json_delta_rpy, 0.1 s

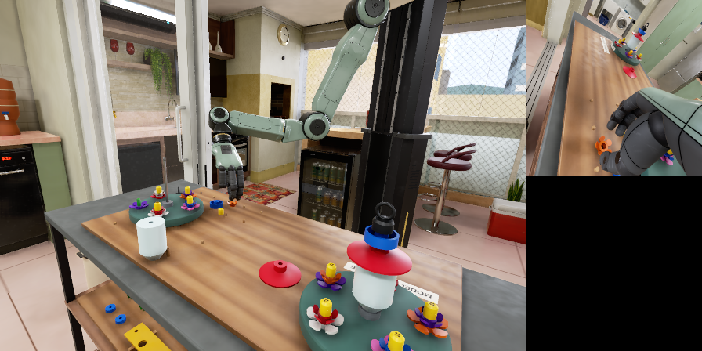R 541 16 59, 0 0 -100, 0 100 0, 37, tips 19 28 148, 31 84 150, 9 85 150, -13 48 79. Base. Camera 725 826 345, -33 -91 -26, -94 33 3

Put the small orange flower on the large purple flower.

{"arm": {"position": {"x": -0.2, "y": 0.0, "z": -6.6}, "rotation": {"roll": 0.0, "pitch": 0.0, "yaw": 0.5}}}
